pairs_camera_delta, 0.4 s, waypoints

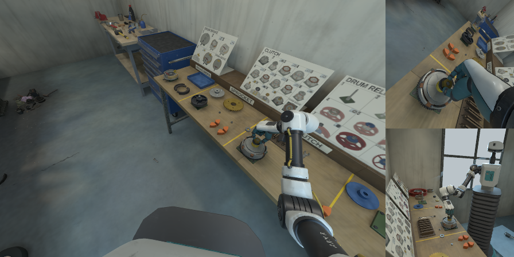R 334 56 711, 0 66 75, -68 -55 48, 10, tips 16 28 124, 15 64 125, 6 43 71, -10 40 63, -21 40 56. Base. Camera 678, 0 -66 -75

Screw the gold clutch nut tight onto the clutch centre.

position x=+1 y=+1 z=+0 rotation rx=+0.0 ry=+10.7 rz=+11.9 grip=-10 thumb thumb_x=+3 thumb_y=+31 thumb_z=-13 index index_x=+6 index_y=-32 index_z=-16 middle middle_x=+0 middle_y=+0 middle_z=-4 ring ring_x=+0 ring_y=+0 ring_z=-4 little little_x=+0 little_y=+0 little_z=-3 | base forward=+0 left=+0 turn_left=+0.0
